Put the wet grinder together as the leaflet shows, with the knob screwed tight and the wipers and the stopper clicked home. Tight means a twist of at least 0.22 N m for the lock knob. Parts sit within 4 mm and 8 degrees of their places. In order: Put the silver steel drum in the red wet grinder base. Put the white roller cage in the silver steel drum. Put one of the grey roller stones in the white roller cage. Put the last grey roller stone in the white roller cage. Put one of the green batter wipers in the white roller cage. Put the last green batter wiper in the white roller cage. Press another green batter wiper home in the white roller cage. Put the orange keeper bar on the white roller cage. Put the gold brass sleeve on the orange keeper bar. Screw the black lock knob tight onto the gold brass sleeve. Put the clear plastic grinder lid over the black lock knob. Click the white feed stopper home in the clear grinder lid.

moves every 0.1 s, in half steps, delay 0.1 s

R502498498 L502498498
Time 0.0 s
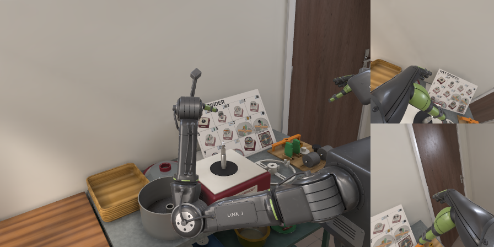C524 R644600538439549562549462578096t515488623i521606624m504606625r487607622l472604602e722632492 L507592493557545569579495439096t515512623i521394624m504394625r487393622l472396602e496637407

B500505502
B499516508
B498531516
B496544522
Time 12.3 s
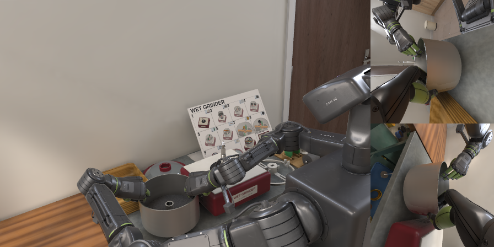C524 R501659465500577564400501499000t516541622i519553624m503554624r490543556l478542551e584619483 L449661462498578563400499498000t516459624i524447626m506446625r490460560l479460554e469642380

R509398503500498502500i501484492e507416503 L509396495500496500500
R514404512500494500500e522396509 L516402498500492500500
R522406523500490500500 L524406500500488500500r499499499l500499499
R531412532500486502500t502533481 L535412505500486502500
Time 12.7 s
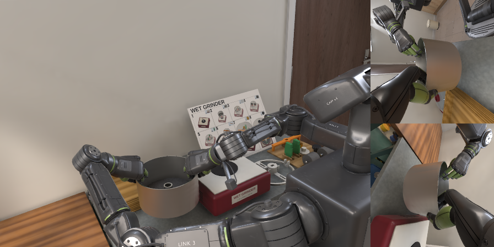C524 R502639466498577564400501496000t517541622i523553624m503554624r489543556l478542551e587603484 L450640462496578563400500495000t515459624i524447626m506446625r490459557l479459552e467634383

R539418543500484502500 L544416507502482502500
R546422548500484500500 L552422512502482500500r500498499
R550428551500482500500 L559428517502482500500
R555436556500482502500 L564436521500482500500
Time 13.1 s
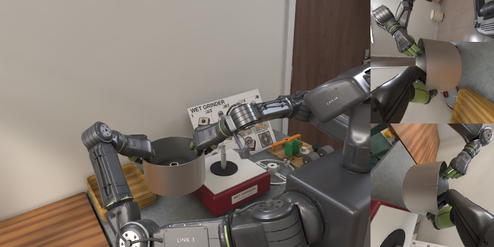C524 R509622475490577563401500484000t518541622i524553624m503554623r489543556l478542551e600596491 L458623464488578562402499482000t515459624i524447626m506446625r490458556l478458551e466630384

R560442560500484502500 L568442524500482500500
R562448561500484500500t500533481 L573450527502480500500
R562454563500482500500 L575454529502480500500
R564460563500482500500 L577458529500482500500
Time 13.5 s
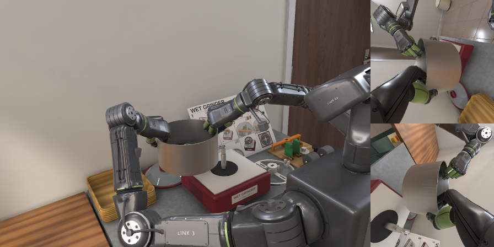C524 R521611488481577561405500470000t518541622i524553624m503554624r489543556l478542551e617595498 L472612470479577560405499468000t515459624i524447626m506446625r490457556l478458551e467627389

R565464565500484500500 L580462532500482500500
R565468565500484500500 L580468534502482502500
R567472565500484502500e570518505 L580472534502482502500
R566476561500486502500e559512501 L578476534500486500500
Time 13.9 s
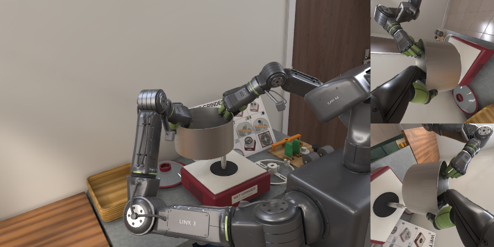C524 R535604502473577558410500457000t517541622i524553624m503554624r489543556l478542551e634599501 L488605478470577556411498455000t515459624i524447626m506447625r490457556l478458551e469623398

R563480553500490500500t499533480i496484492e553514500 L572482535500490500500
R551486541e536508498 L557486530502494500500
R536490525e526506498 L540490520
R522494511t500533481m501483490e514504498 L522496509t504462477
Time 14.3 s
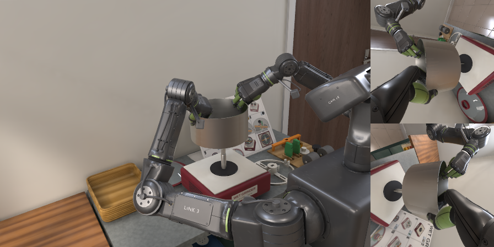C524 R548601515467577555414499450000t516541622i520553624m503554624r489543556l478542551e646602501 L503602486466577554415499448000t516459624i524447626m506447625r490457556l478458551e474619408

R510494502e504500499 L510494502
R506494499e500500500 L506494497
R504492497500500500500m498486493
hold
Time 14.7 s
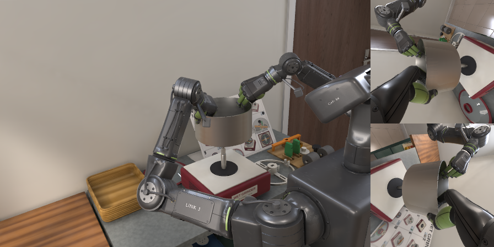C524 R551602517467577555414499450000t516541622i520553624m508554624r489543556l478542551e648603501 L506603488466577554415499448000t515459624i524447626m506447625r490457556l478458551e475619411

hold
hold
hold
hold
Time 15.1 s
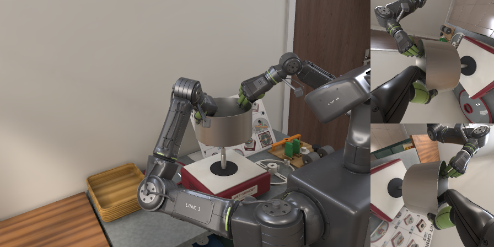C524 R551602517467577555414499449000t516541622i520553624m508554624r489543556l478542551e648603501 L506603488466577554415499448000t515459624i524447626m506447625r490457556l478458551e475619411

L499494492
hold
hold
hold
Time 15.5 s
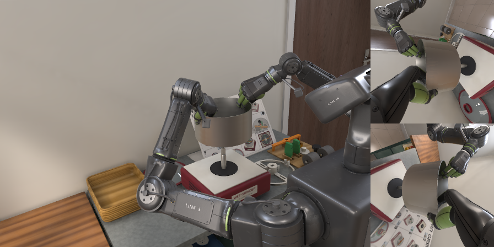C524 R551602517467577555414499449000t516542622i520553624m508554624r489543556l478542551e648603501 L506603488466577554415499448000t515459624i524446626m506446625r490457556l478458551e475619410

R501500496502502500500 L499500494t503463478m498519489
R499508494t499532481i500484492m497485491 L497510492502500502500
R499514494502500500500 L497516492
R501514496 L499516494
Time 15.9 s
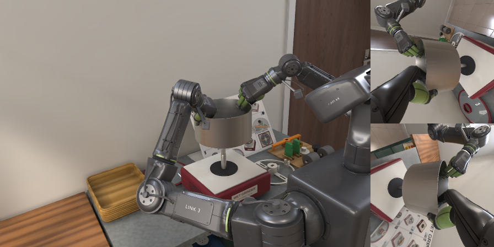C524 R550604517468577556414500450000t515542622i520553624m508554624r489543556l478542551e648604501 L505605488466577554415499448000t516459624i524447626m507446625r490457556l478458551e475621409

R504516497 L501516496
R506518497 L501520496
R504526497 L501528494
R504532497 L501534494
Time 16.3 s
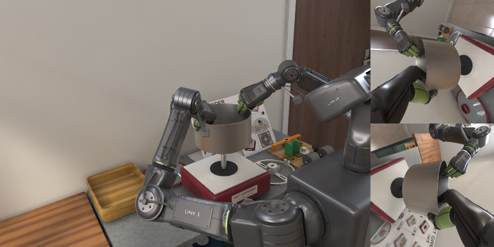C524 R550609517467576556414500449000t515542622i520553624m507555624r489543556l478542551e650607501 L505610488466576555415499448000t516459624i524446626m507446625r490457556l478458551e474625407

R504532497 L501532494
R504528497 L499528496
R504528497 L499528496
R504530497e510510498 L501530494
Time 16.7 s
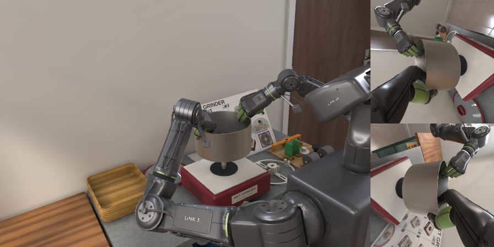C524 R550617517467576556414500449000t515542622i520553624m507555624r489543556l478542551e652611501 L505618488466576555415499448000t516459624i524446626m507446625r490457556l478458551e474631404

R503528495m498484491 L501528494
R504526497 L501526494
R504534497 L501536496
R502546498 L499546496
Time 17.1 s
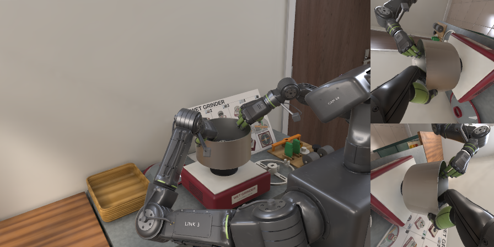C524 R550625517467576556414500449000t514542622i520553624m505555624r489543556l478542551e654614501 L505626488466576555415499448000t516459624i524446626m507446625r490457556l478458551e474636401

R502546498 L499548496
R503538495t502531482m500483490 L501540494
R503526495 L501526494
R504512497 L501512494
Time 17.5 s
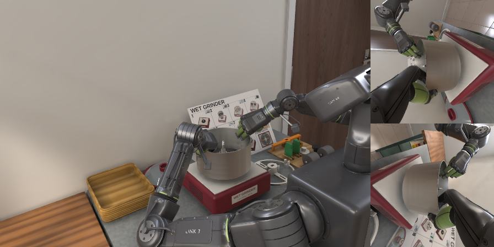C524 R550636517468576556414500449000t514542622i520553624m505555624r489543556l478542551e656620500 L505637488466576555415499448000t516459624i524446626m507446625r490457556l478458551e474642397

R504502497 L501502496
hold
hold
R502500498t500517492i501491496m498491495 L499500496t500480491i497511495m498510494
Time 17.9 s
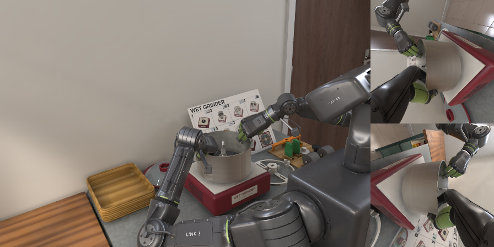C524 R550638517467576556414500450000t514542622i520553624m508554624r489543556l478542551e657621500 L505639488466576555415499448000t515459624i524446626m507446625r490457556l478458551e474643396

Rt499500500i500499500m500499500 Lt501500500i500501500m500501500
R502498498t500498500i499502500m500502500 L497498496t500502500i500498500m500498500
R502494500t500496500i499504500m501504500 L498494498t500504500i500496500m501496500
R502478498t500489500i499511500m500511500r500499502l500499501 L500478498t499510500i500490499m500490499r500501502l500501501
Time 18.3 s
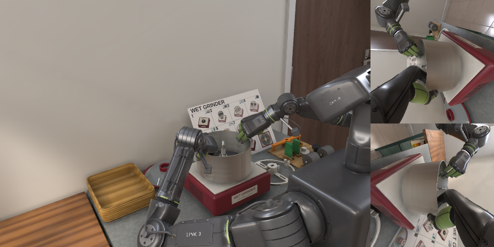C524 R550638517467576556414500450001t514540622i520556624m508557624r489543556l478542551e657621500 L505639487466576555415499448002t516461624i524444626m507444626r490457556l478458551e474643396

R502460498498502500500t500476502i501524501m501522500r501497503l501498505 L502460498t499513500i500485499m500487499r500504503l500502504
R508446501492508501500t500478502i502520501m501519501r500498506l500499503 L502444498498498498500i500490499m499491499r500501505l500501503
R519442505484516504500m499512500r500499504l501498503 L500440498497496494500i500497500m499497500r500501503l501501506
R528456510481522505500i502504500m499503500r500500503l501498503 L498450502492492485500r500499505
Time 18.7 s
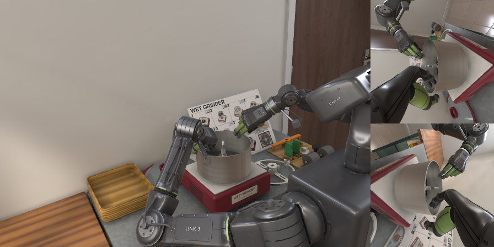C524 R551628517469578554412497453045t514517624i522577625m508578625r490540561l478540555e656618500 L505630487466577554415500447027t515473624i524431625m507432625r490459560l478460555e474639399

R532478513477526506500m498501500r500500502 L495466505486488478500l501501504
R532494513477528506500i501501500r500500502l501500502 L489476508484486474500i500501500
R532504511477526506500r500500502l500500502e529498491 L489482508484484472500r500500502
R532512511477526506500r500500502e533498489 L489486508484482472500
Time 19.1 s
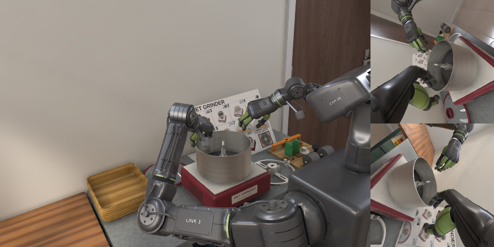C524 R558625520475585546405486473050t514514624i523579625m506580625r490540564l479539558e660616499 L504623489475587543421508439027t515474624i524432625m506432625r490459564l479461559e474633405

R530514510477526506500r500500502l500500501e531502489 L487488508484482472500
R528516510477526506500e527508490 L485486510486484472500r500501501
R528522510477526506500 L485490510485484470500
R526520510477526506500 L485490508483484470500
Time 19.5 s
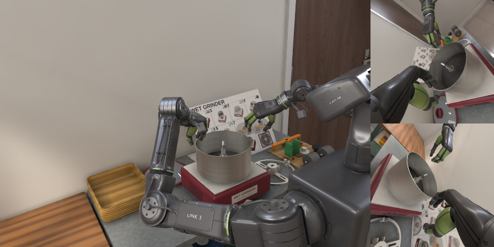C524 R565629522479592534402479496050t514514624i523580625m506580625r490540566l478538559e667616497 L501621491491595529432515428027t515474624i524433625m506432625r490459566l479461559e476630408

R524522510477526506500 L485492508484484472500
R522524509477526506500 L485492510484482472500
R521526507477526506500 L483494511484482472500
R521526507479528505500 L483494509486484472500
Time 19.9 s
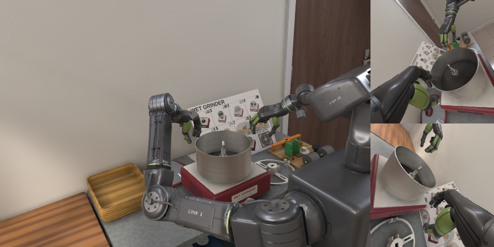C524 R570635524480596521405476519050t514514624i523580625m506580625r490540566l478538559e672618494 L499620493509598516446518418027t515474624i524433625m506432625r490460566l479461559e477627411

R522526509479528505500 L483496509486484472500
R519526507477526506500 L483496509484484472500
R519528507477526506500 L483496509484484472500
R519530507477526506500 L483498509484484472500
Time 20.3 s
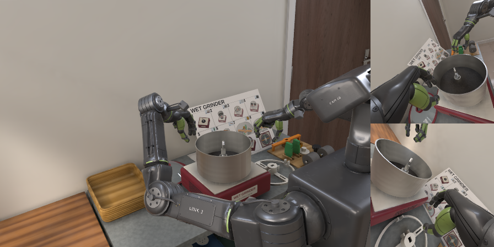C524 R575641526478597509413477543050t514514624i523580625m506580625r490540566l478538559e676620492 L496620495529595506461518410027t515474624i524433625m506432625r490460566l479461559e479625414

R517530507477526506500 L483500509484484472500
R515530506477526506500 L483498509486484472500
R515530506477526506500 L483498509486482472500
R515532506477526506500 L483500509484482472500
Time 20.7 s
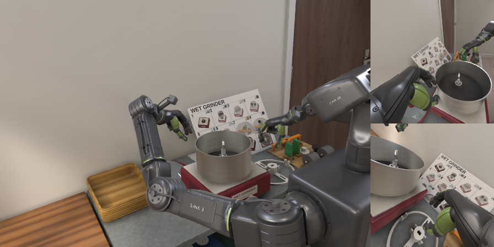C524 R578649527474597496424483563050t514514624i523580625m506580625r490540566l478538559e679622490 L493619497549587499476513404027t515474624i524433625m506432625r490460566l479461559e480624416

R515532504479526505500 L483502509484484472500
R512534502479526505500 L483502509484484472500
R510536502477526506500 L483504509486484474500
R510544502479524505500 L481504509489488479500
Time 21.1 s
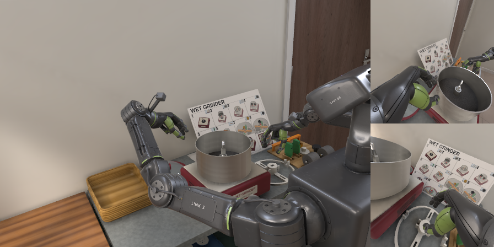C524 R581656528468593485439492579050t514514624i523580625m506580625r490540566l478538559e682624488 L490620500567575496491503401027t515474624i524433625m506432625r490460566l479461559e481622418

R510548502483522505500 L481506509492490485500
R508544501488514502500 L487504506495494491500
R504534499494506501500 L494504503
R500522498498502500500 L498500500
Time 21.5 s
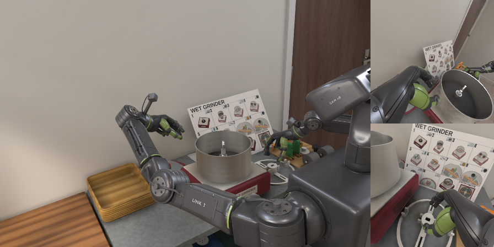C524 R583666529463590479451500587050t514514624i523580625m506580625r490540566l478538559e683627486 L487621502574567496497498400027t515474624i524433625m506432625r490460566l479461559e482620420

R500512498
hold
hold
hold
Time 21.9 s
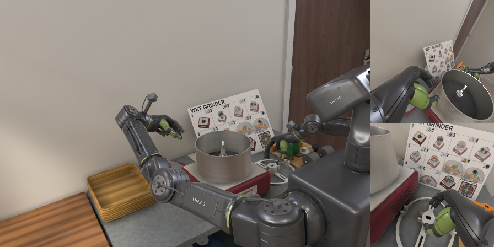C524 R583669529463590478451501587050t514514624i523580625m506580625r490540566l478538559e683628486 L487621502574567496497498400027t515474624i524433625m506432625r490460566l479461559e483619420

hold
hold
R497496496
L500498498
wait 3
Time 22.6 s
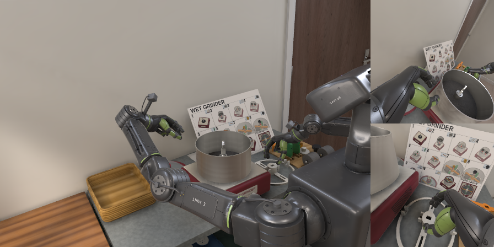C524 R583669528463590478451501587050t514514624i523580625m506580625r490540566l478538559e683628486 L486621502574567496497498400027t515474624i524433625m506432625r490460566l479461559e483619420

R499516496e502500500
R499532494498498502500e500502500
R499536494
R501530496
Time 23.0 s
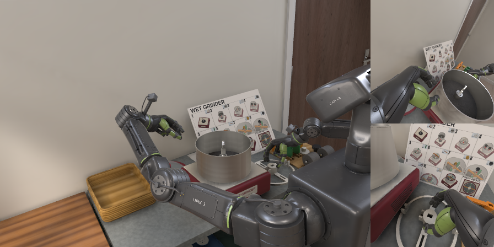C524 R583673528462590478451501587050t514514624i523580625m506580625r490540566l478538559e683628486 L486621502574567496497498400027t515474624i524433625m506432625r490460566l479461559e483619420

R501522496
R500512498
hold
hold
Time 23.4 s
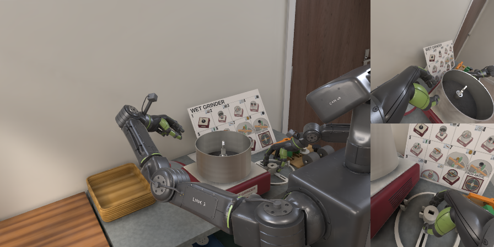C524 R583678528462590477450501587050t514514624i523580625m506580625r490540566l478538559e683629486 L487621502574567496497498400027t515474624i524433625m506432625r490460566l479461559e483619420

hold
Rt501505500i500495500m500496500
hold
Rt500505500i500495500m500496500
Rt500504500i500495500m500496500
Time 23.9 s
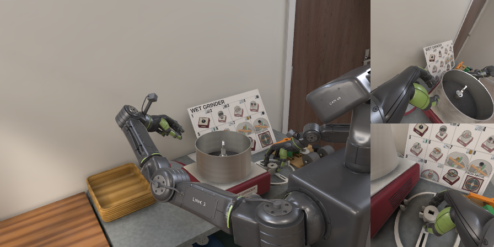C524 R583678528462590477450501587042t515518624i523575625m506576625r490540566l478538559e683629486 L487621502574567496497498400027t515474624i524433625m506432625r490460566l479461559e483619420

R500498498t500504500i501495500m500496500
Rt500499500i500495500m500496500
Ri500501500m500496500
Rt500509498i499496499m500497499r500500499
Rt501521496i499492498m500494498r500500497l501501498
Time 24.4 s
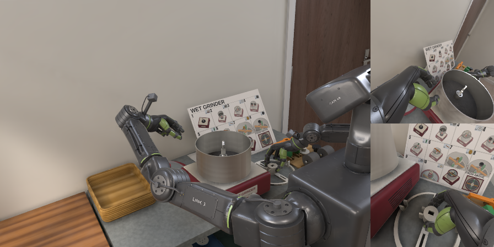C524 R583678528462590477450501587038t515518624i524572625m506572625r490540566l478538559e683629486 L486621502574567496497498400027t515474624i524433625m506432625r490460566l479461559e483619420

Ri499491498l501501497
R502490500m500493498r500500497
R507476503t501518496i499490498m500492498r500500497l501500498
R509450503m500491498r500500497l501500498
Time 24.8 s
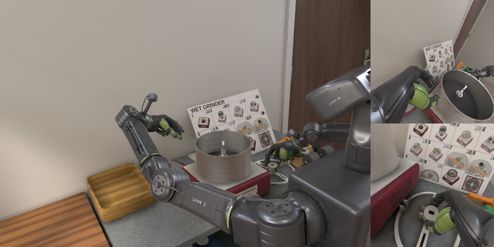C524 R583677528462590477450501587034t515522624i523571625m506572625r490540562l479539556e683629486 L486621502574567496497498400027t515474624i524433625m506432625r490460566l479461559e483619420

R504426499t502519496r500500497l500500498
R497404496t503522495i499489498m499490497r500501497l500500498
R493394495t503524493i499488497m499488496l500500498
R489390494t503525493i499487497r500501498l500501498
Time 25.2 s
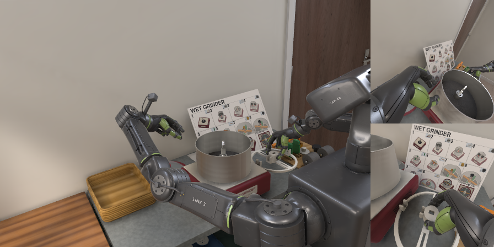C524 R584661528462590477451501587034t515522624i524571625m506572625r490540559l479539554e684625486 L487621502574567496497498400027t515474624i524433625m506432625r490460566l479461559e483619420

R487390492r500501498
R484390490l500501499
R480390489e464466526
R476392488r499501499l500501499
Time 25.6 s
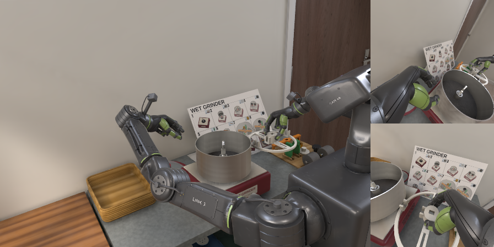C524 R581637527462589477450501587034t515522624i524570625m506572625r490541557l478541552e680620489 L486621502574567496497498400027t515474624i524433625m506432625r490460566l479461559e483619420

R471392484
R465396481
R460398480
R454402477
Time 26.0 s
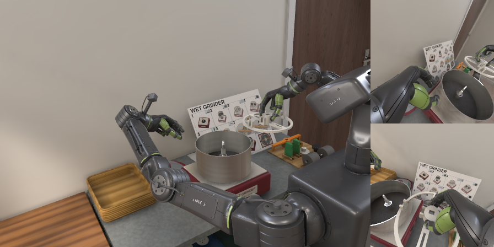C524 R574614524462589477450501587034t515522624i524570625m506572625r490542556l478541551e669612495 L486621502574567496497498400027t515474624i524433625m506432625r490460566l479461559e483619420

R447408472
R438416467
R427424463502500500500e422440506
R419442460
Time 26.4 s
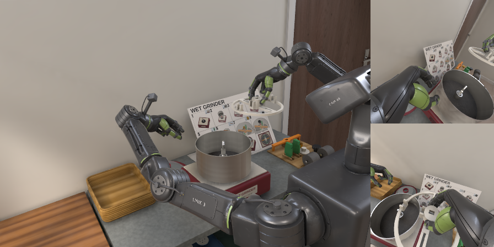C524 R561595518462589477450501587034t515522624i524570625m506572625r490542556l478541551e653601500 L486621502574567496497498400027t515474624i524433625m506432625r490460566l479461559e483619420

R414462457
R412492455
R416520456
R427550463
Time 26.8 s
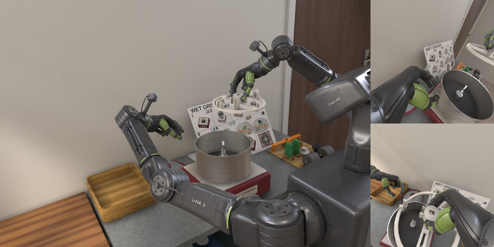C524 R542590509462590477450501587034t515522624i524570625m506572625r490542556l478541551e636592500 L486621502574567496497498400027t515474624i524433625m506432625r490460566l479461559e483619420

R441574469
R458586476 L504498497
R475588484t504524493r500501500e497544509
R488578490e505538507
